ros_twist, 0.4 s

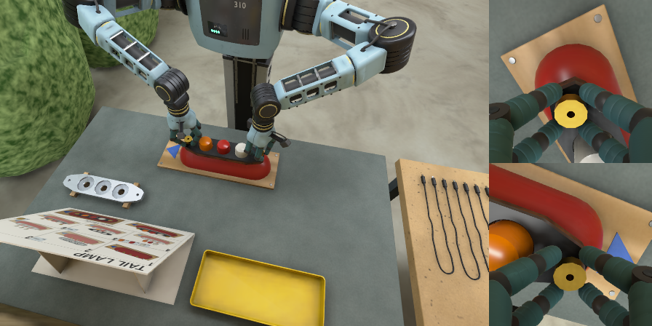R 429 -53 923, 0 0 -100, 43 -90 0, 13, tips 19 -15 131, 19 15 131, -19 15 131, -19 -14 131. L 409 190 923, -1 0 -100, 93 -36 -1, 13, tips 19 15 131, 19 -14 131, -19 -15 131, -19 15 131. Base. Camera 854 265 1570, -51 -14 -85, -29 96 1

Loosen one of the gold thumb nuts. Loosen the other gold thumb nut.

right_twist: {linear: {x: -0.001, y: 0.000, z: -0.002}, angular: {x: 0.00, y: 0.00, z: -2.20}}
right_gripper: {position: 0.014}
right_thumb: {thumb_x: 0.000, thumb_y: 0.000, thumb_z: 0.000}
right_index: {index_x: 0.000, index_y: 0.000, index_z: 0.000}
right_middle: {middle_x: 0.000, middle_y: 0.000, middle_z: 0.000}
right_ring: {ring_x: 0.000, ring_y: 0.000, ring_z: 0.000}
left_twist: {linear: {x: -0.001, y: 0.001, z: -0.002}, angular: {x: 0.00, y: 0.00, z: -2.24}}
left_gripper: {position: 0.013}
left_thumb: {thumb_x: 0.000, thumb_y: 0.000, thumb_z: 0.000}
left_index: {index_x: 0.000, index_y: 0.000, index_z: 0.000}
left_middle: {middle_x: 0.000, middle_y: 0.000, middle_z: 0.000}
left_ring: {ring_x: 0.000, ring_y: 0.000, ring_z: 0.000}
cmd_vel: {linear: {x: 0.000, y: 0.000}, angular: {z: 0.000}}
